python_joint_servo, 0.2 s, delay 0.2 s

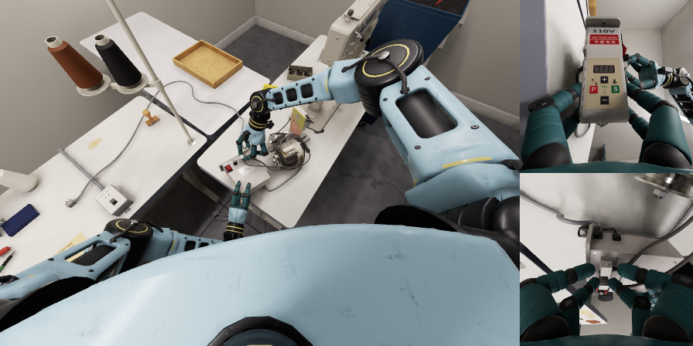R joints 88 16 -127 70 -51 49 4, 479 -43 116, -18 32 -93, -86 -51 0, 24, tips 19 -20 109, 19 20 109, -19 10 132, -19 -17 134. L joints 32 13 -125 71 -69 -88 -47, 365 -5 68, 93 -38 6, -6 -1 100, 49, tips 19 29 130, 19 -36 131, -19 -36 131, -19 29 131. Torso joints 797. Base. Head -12 65. Camera 115 -13 715, 42 -9 -90, -21 -98 0
right.servo_j([1.532, 0.276, -2.220, 1.228, -0.892, 0.855, 0.063])
right.gripper.move(0.024)
right.move_thumb(0.019, -0.020, 0.109)
right.move_index(0.019, 0.020, 0.109)
right.move_middle(-0.019, 0.010, 0.132)
right.move_ring(-0.019, -0.017, 0.134)
left.servo_j([0.560, 0.223, -2.177, 1.243, -1.207, -1.538, -0.827])
left.gripper.move(0.049)
left.move_thumb(0.019, 0.029, 0.130)
left.move_index(0.019, -0.036, 0.131)
left.move_middle(-0.019, -0.036, 0.131)
left.move_ring(-0.019, 0.029, 0.131)
torso.move(0.797)
base.move(0.000, 0.000, 0.000)
head.move(-0.208, 1.127)

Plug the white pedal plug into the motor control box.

right.servo_j([1.493, 0.296, -2.191, 1.201, -0.869, 0.862, 0.003])
right.move_middle(-0.019, 0.000, 0.128)
right.move_ring(-0.019, -0.008, 0.131)
left.servo_j([0.555, 0.215, -2.178, 1.224, -1.222, -1.554, -0.818])
left.gripper.move(0.034)
left.move_thumb(0.019, 0.010, 0.125)
left.move_index(0.020, 0.001, 0.120)
left.move_middle(-0.020, 0.002, 0.120)
left.move_ring(-0.018, -0.003, 0.117)
